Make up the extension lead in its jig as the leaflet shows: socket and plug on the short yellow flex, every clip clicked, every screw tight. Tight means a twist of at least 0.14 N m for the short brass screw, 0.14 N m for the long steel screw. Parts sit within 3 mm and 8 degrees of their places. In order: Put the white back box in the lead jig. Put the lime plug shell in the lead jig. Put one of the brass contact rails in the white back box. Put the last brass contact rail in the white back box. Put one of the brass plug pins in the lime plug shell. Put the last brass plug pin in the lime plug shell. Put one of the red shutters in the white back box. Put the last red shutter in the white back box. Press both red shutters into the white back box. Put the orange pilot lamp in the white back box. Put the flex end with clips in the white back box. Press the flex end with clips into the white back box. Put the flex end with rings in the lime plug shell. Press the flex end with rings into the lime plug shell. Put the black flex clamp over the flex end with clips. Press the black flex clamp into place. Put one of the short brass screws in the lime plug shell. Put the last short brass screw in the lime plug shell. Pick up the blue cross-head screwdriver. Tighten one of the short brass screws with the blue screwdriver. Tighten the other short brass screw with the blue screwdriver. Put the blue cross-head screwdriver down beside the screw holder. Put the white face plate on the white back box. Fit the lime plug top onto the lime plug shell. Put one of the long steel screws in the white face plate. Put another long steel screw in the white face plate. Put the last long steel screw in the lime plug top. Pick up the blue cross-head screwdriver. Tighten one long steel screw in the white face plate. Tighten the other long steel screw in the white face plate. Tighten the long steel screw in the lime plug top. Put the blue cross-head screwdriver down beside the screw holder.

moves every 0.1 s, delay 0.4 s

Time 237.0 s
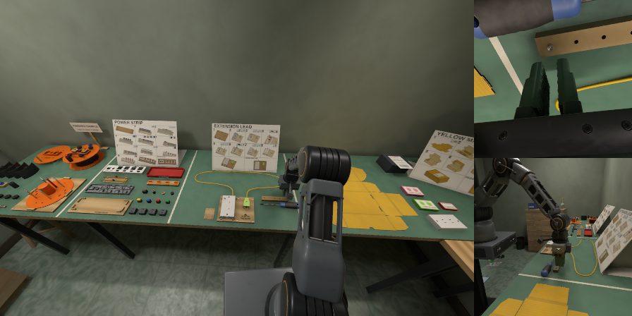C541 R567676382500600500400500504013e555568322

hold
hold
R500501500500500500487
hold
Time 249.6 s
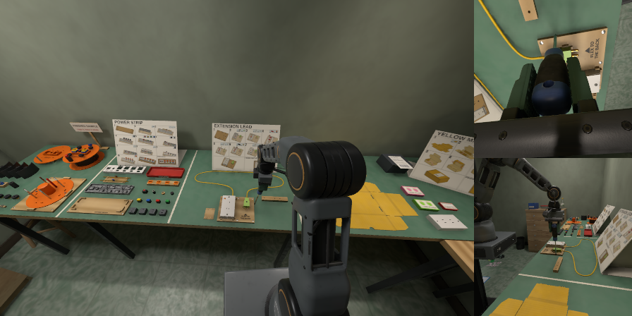C541 R531643369501600500496500400032e539547297

R455499483503448496500
R455500480503448497500
R457499478504448498500
R461499476504450499500
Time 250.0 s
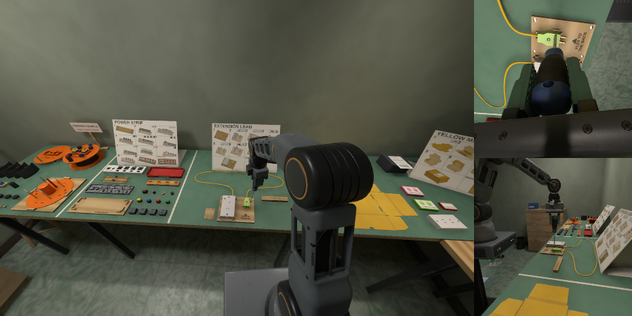C541 R519636366505600503544500410031e534544292

R468500479504457500500
R476500483503466500500
R487500490501481500500
hold
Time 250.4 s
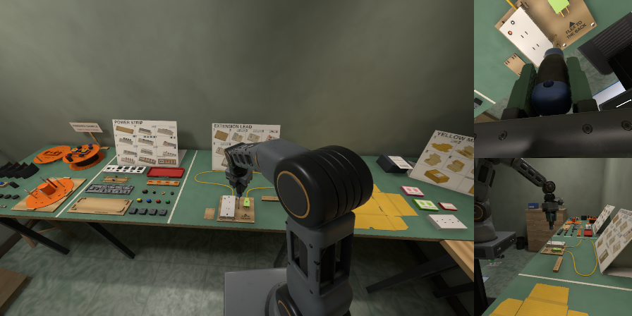C541 R502636358505599511591500458031e531543286

hold
hold
R496501501
R492503501
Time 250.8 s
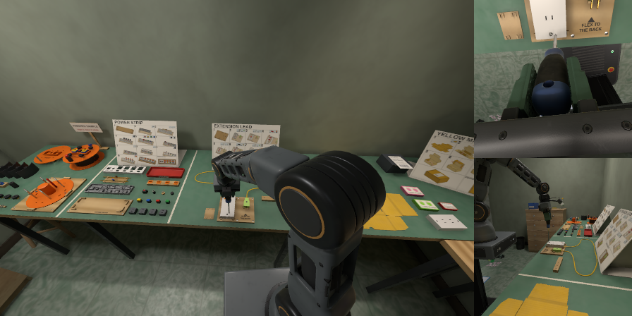C541 R492635351499599517600500507031e531541281

R494505501
R498505501
R500504500
hold
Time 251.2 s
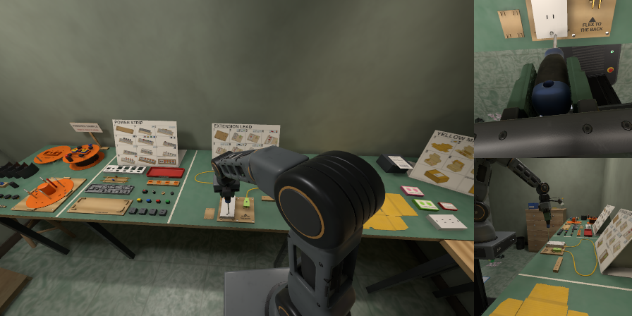C541 R491636351499599516600500507031e530542282

R500501500
hold
R500501500500504500500
R500502500500525500500
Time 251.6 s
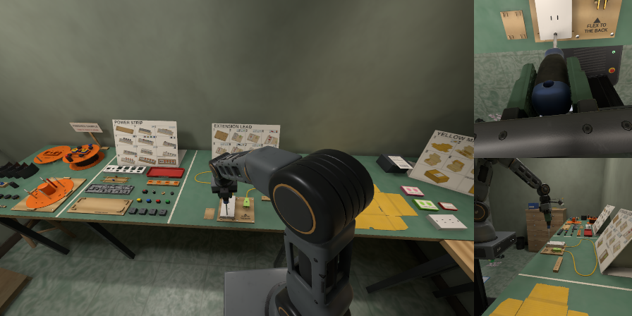C541 R489637351499599516600500507031e529542283

R501502500500547500500
R501502500500558500500
R500502500500560500500
R500502500500561500500
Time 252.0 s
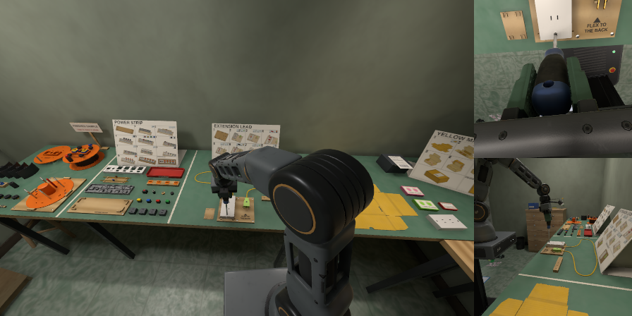C541 R489637351499599516600500505031e529542283

R500502500501561500500
R500502499501561500500
R500502500501560500500
R500502500501561500500
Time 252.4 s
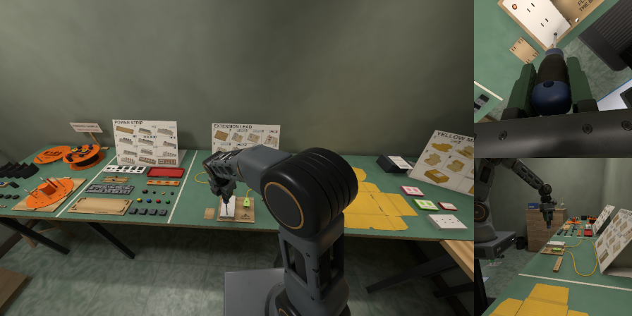C541 R490637351511599512575500434031e526544286

R500502500501561500500
R500502500501561500500
R500502500501561500500
R500502500501560500500
